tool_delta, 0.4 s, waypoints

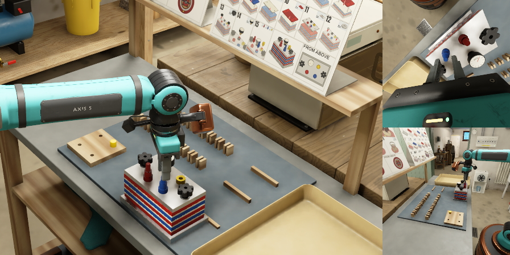R -18 963 1220, 1 100 0, -26 0 97, 27. Base. Camera 1146, 3 56 83, 100 -5 0

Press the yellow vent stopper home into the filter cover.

R510563444498486488506 B500500500
